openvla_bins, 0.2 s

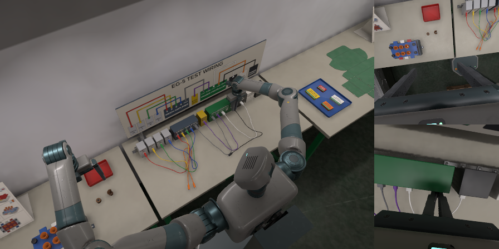R 333 -115 1846, 4 58 82, 85 -44 27, 10. L -401 244 1034, 4 57 82, 85 -45 28, 128. Base. Camera 1513, -4 -57 -82

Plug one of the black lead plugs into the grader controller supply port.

126 125 130 128 128 128 0 128 128 128 128 128 128 255 128 128 128
